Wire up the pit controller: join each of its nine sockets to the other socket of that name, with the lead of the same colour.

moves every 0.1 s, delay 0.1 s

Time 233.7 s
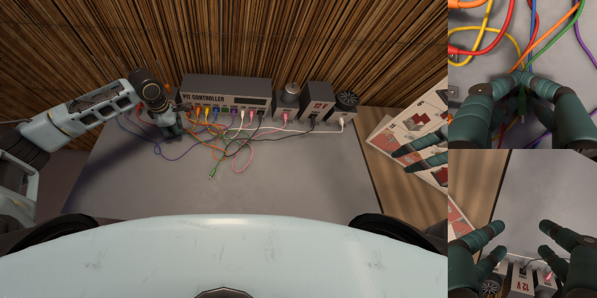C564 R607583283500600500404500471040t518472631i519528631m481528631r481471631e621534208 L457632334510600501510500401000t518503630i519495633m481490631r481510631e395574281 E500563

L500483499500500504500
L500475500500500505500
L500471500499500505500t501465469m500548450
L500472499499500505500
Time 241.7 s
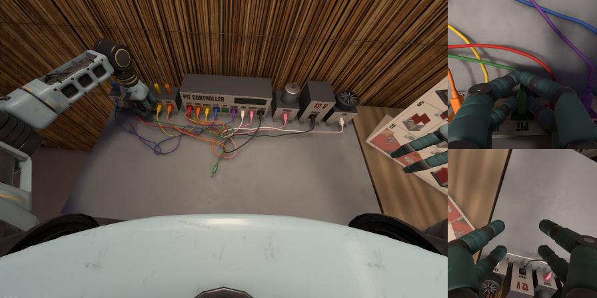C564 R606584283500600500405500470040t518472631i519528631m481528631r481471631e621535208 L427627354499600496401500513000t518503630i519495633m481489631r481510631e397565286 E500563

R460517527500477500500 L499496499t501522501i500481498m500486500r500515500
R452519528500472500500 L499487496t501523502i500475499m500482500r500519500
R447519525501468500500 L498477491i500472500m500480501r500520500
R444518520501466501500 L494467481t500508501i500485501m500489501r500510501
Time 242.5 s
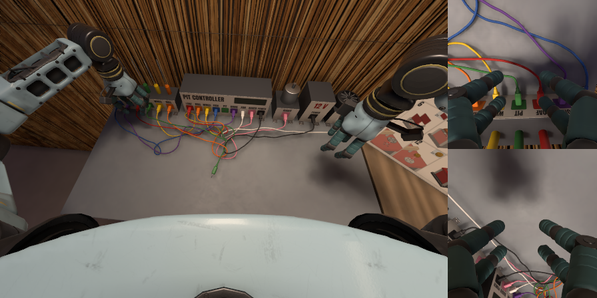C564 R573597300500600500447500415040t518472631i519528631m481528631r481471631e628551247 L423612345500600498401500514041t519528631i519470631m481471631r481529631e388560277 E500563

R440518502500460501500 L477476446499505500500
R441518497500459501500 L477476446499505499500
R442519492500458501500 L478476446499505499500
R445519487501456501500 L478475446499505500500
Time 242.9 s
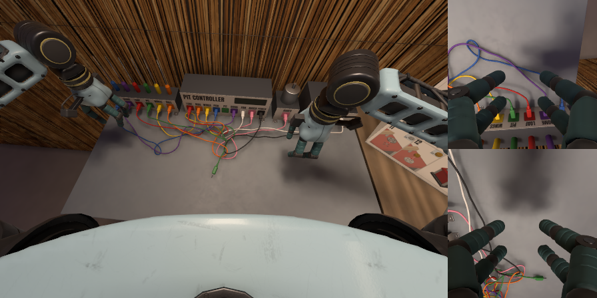C564 R551604301500600499495499400040t518472631i519528631m481528631r481471631e618563269 L415603326499600499402499520040t519528631i519472631m481471631r481528631e378554260 E500563

R447520485501456501500 L478475446499505500500
R448520488501456501500e460512534 L478475445499505500500
R447521493500457501500e456503535 L478476446500504499500
R446521500500459501500 L478476447500504499500e507487437
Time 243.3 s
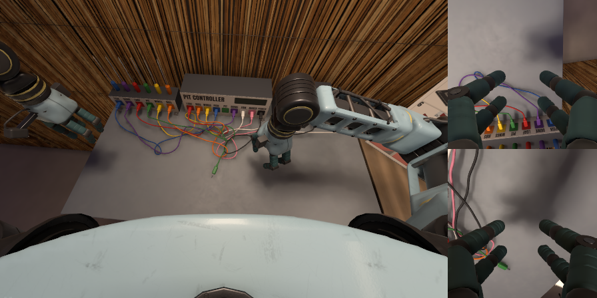C564 R531611297500600500548500413040t518472631i519528631m481528631r481471631e604571284 L407594307499600500403499526040t519528631i519472631m481471631r481528631e374546238 E500563

R445521505500463501500 L480477450499503499500e511491441
R445520508501467501500 L484481458499503499500
R447519508501472501500 L488486468
R456516507501479501500 L493492481
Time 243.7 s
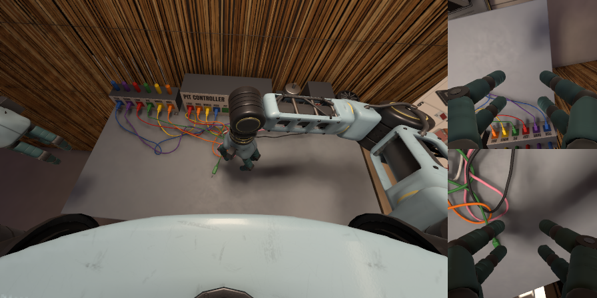C564 R510619299501600499584499445040t518472631i519528631m481528631r481471631e586573295 L399586290500600501405500530040t519528631i519472631m481471631r481528631e377542217 E500563

R467513506501486501500
R482507503500492501500
R494503501
R500500500
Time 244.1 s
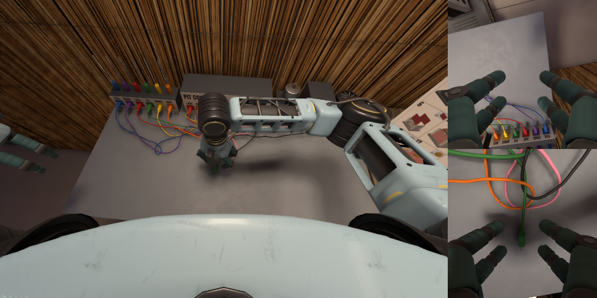C564 R497624301501600500594499465040t518472631i519528631m481528631r481471631e573574299 L397584285500600500405500531040t519528631i519472631m481471631r481528631e379541211 E500563

hold
hold
L501499499
L501499499
R502500500 L502498499
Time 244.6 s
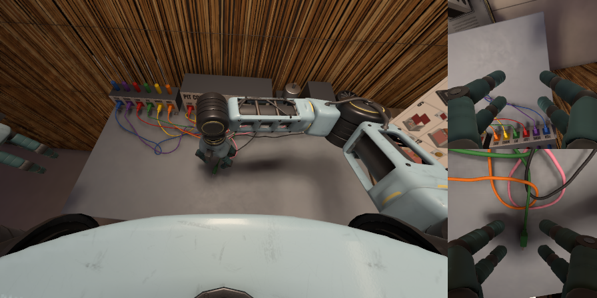C564 R496624301500600500594500466040t518472631i519528631m481528631r481471631e572574299 L397584285500600500405500531040t519528631i519472631m481471631r481528631e379541212 E500563

R503500500
L502498499
hold
hold
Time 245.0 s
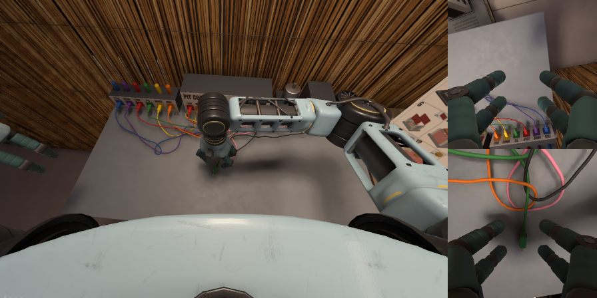C564 R497624302500600500594500466040t518472631i519528631m481528631r481471631e573574299 L397584285500600500405500531040t519528631i519472631m481471631r481528631e379541212 E500563

hold
R501508497503503499500t500505500i500495500m500495500r500505500
R501516495506505498500
R501520495507505498500t500505500i500495500m500495500
R501518496507503498500t500505500i500495500m500495500r500504500
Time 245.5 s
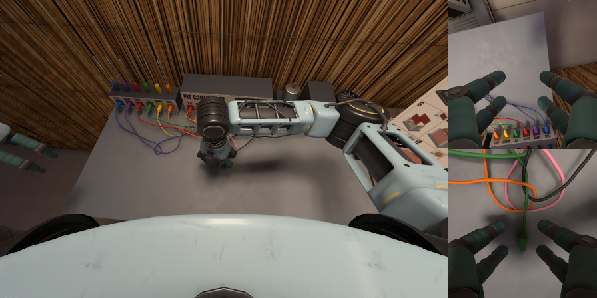C564 R497627301502600503593500463033t518475631i519525631m481525631r481474631e572575298 L397584285500600500405500531040t519528631i519472631m481471631r481528631e379541212 E500563

R501513497507502497500t500505500i500495500m500495500r500504500
R501508498507501497500t500505500i500495500m500495500r500504500
R501504499505500498500t500504500i500495500m500495500r500504500
Rt500504500i500495500m500495500r500504500
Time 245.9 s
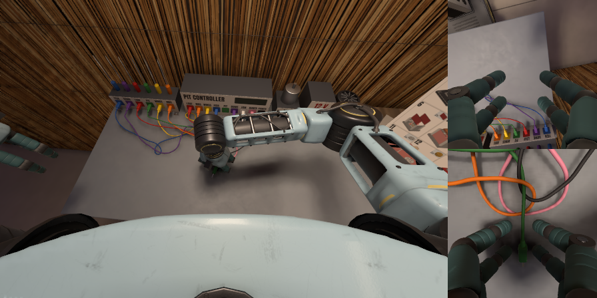C564 R497632300505599511591500460022t518481631i519519631m481520631r481479631e570576298 L397584285500600500405500531040t519528631i519472631m481471631r481528631e379541212 E500563

R501500499t500504500i500495500m500495500r500504500
Rt500504500i500495500m500495500r500504500
Rt500504500i500495500m500495500r500504500
Rt500504500i500495500m500495500r500504500
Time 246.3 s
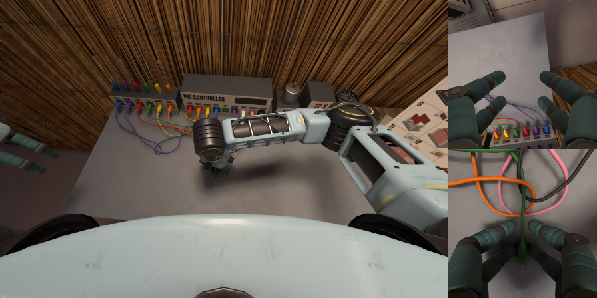C564 R497632300506599513592500460011t518486631i519513631m481515631r481483631e570576298 L397584285500600500405500531040t519528631i519472631m481471631r481528631e379541212 E500563

Rt500504500i500495500m500494500r500504500
Rt500505500i500495500m500494500r500504500
Rt500505500i500495500m500499499r500499500
Rt500505500i500494500
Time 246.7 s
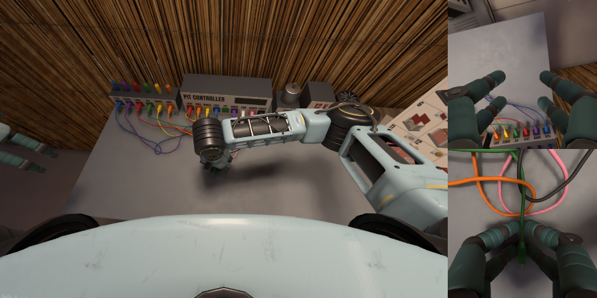C564 R497632300506599513592500460002t518490631i519509631m481512632r481486631e570576298 L397584285500600500405500531040t519528631i519472631m481471631r481528631e379541212 E500563

Rt500506499i500493499
Rt500509496i500487494m500487495r500512496
Rt500525485i500465475m500465479r500535480
Rt500536471i500452451m500453457r500548458
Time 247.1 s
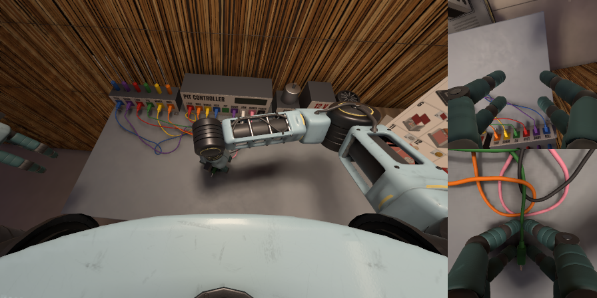C564 R497632300506599513592500460001t518491633i519508633m481511631r481486631e570576298 L397584285500600500405500531040t519528631i519472631m481471631r481528631e379541212 E500563

Rt500539466i500450443m500451449r500549450
Rt500539467
hold
Rt500536470i500454447
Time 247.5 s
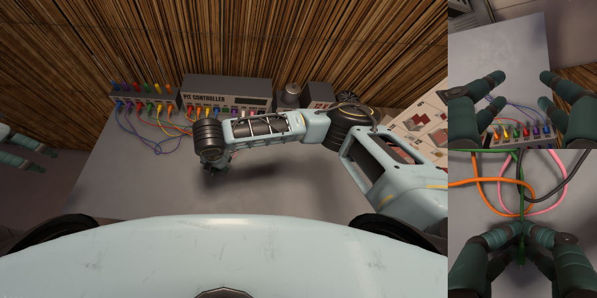C564 R497632300506599513592500460000t518494630i519504631m481509630r481488631e570576298 L397584285500600500405500531040t519528631i519472631m481471631r481528631e379541212 E500563

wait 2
R501488499
R501476499499503501500
R501468500499515501500e497481508
R501467501498529501500e495480508
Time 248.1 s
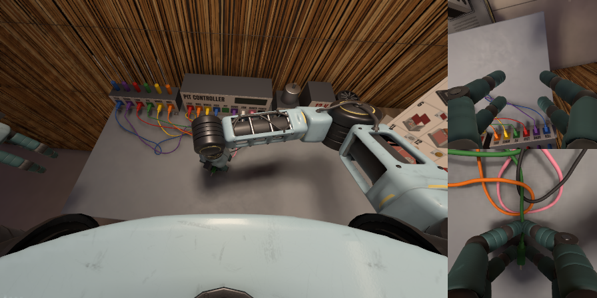C564 R497629300506599513591500459000t518495630i519504631m481509630r481488631e570575299 L397584285500600500405500531040t519528631i519472631m481471631r481528631e379541212 E500563

R501471506498540501500e494477508
R502477512498544501500e496484505
R503486517499545501500e498491503
R504491519499545501500e501489503
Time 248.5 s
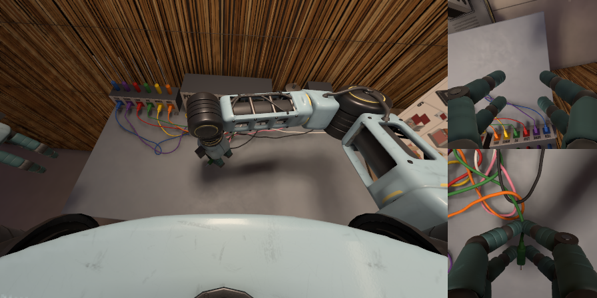C564 R497618303509599507565500424000t518495630i519504631m481509630r481488631e569568301 L397584285500600500405500531040t519528631i519472631m481471631r481528631e379541212 E500563

R504495520500545502500e503491502
R504497520500545502500e503495501
R504499519500545502500
R504499519500545502500
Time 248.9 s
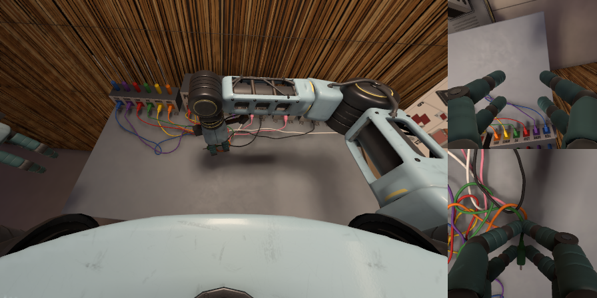C564 R498616310509600501513500401000t518495630i519504631m481509630r481488631e569565302 L397584285500600500405500531040t519528631i519472631m481471631r481528631e379541212 E500563

R504500519501545502500
R505500519501545502500
R505500519502545502500
R504500519502545501500
